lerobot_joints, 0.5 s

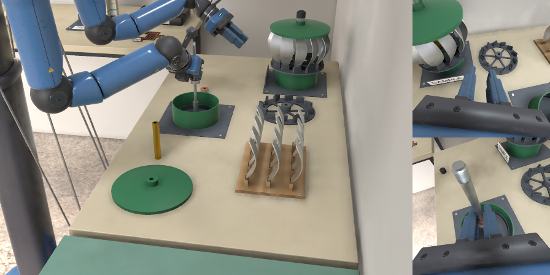R joints -32 -4 107 32 -61 139, 427 123 152, 31 73 -61, 92 -38 1, 14. L joints 27 5 102 43 -71 118, 583 309 187, 74 -35 -57, -50 -86 -13, 24. Torso joints 803. Base. Camera 424 -1307 750, 2 87 -50, 100 -3 -1
{"right_j1.pos": -32.1, "right_j2.pos": -3.6, "right_j3.pos": 106.6, "right_j4.pos": 31.5, "right_j5.pos": -60.6, "right_j6.pos": 139.3, "right_grip.pos": 15, "left_j1.pos": 26.8, "left_j2.pos": 4.5, "left_j3.pos": 102.1, "left_j4.pos": 42.9, "left_j5.pos": -71.5, "left_j6.pos": 118.3, "left_grip.pos": 25, "t1.pos": 802.9, "forward.pos": 0.0, "left.pos": 0.0, "turn_left.pos": 0.0}

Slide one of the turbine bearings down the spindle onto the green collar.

{"right_j1.pos": -32.4, "right_j2.pos": -3.3, "right_j3.pos": 94.0, "right_j4.pos": 34.2, "right_j5.pos": -52.1, "right_j6.pos": 132.8, "right_grip.pos": 15, "left_j1.pos": 26.7, "left_j2.pos": 4.9, "left_j3.pos": 101.7, "left_j4.pos": 42.8, "left_j5.pos": -71.5, "left_j6.pos": 118.4, "left_grip.pos": 25, "t1.pos": 801.7, "forward.pos": 0.0, "left.pos": -0.1, "turn_left.pos": 0.0}
